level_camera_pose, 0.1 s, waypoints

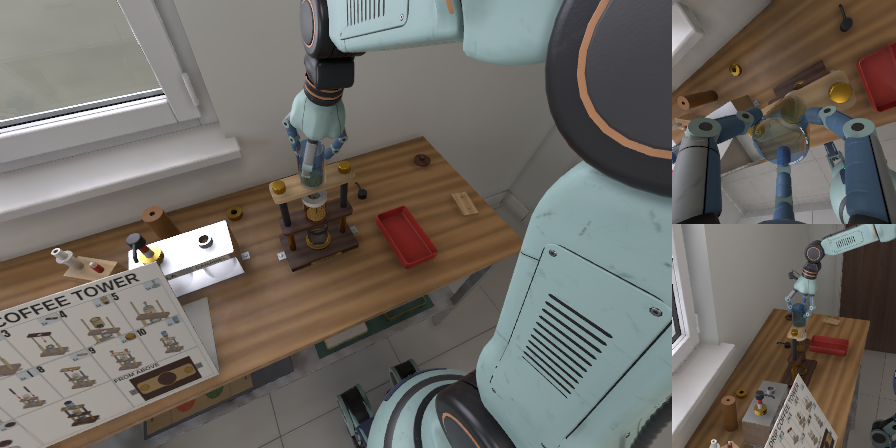R -50 387 441, -20 97 15, 77 25 -58, 56, tips 0 -36 146, 31 18 146, -31 18 146. Base. Camera 713, 0 81 58, 100 0 0
R487597360480597515577525442056t500500500i500500500m500500500 B500500500

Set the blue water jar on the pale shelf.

R487597360480597516577525441074t500491500i508505500m492505500 B500501500
